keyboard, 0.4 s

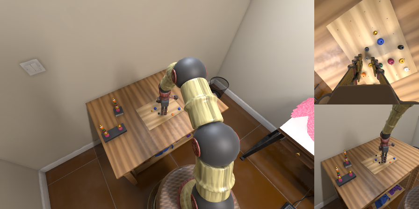R 50 928 600, -1 100 -1, -10 1 100, 29. Base. Camera 977, 0 81 58, 100 0 0

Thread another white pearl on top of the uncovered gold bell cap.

> a1 f4 w1
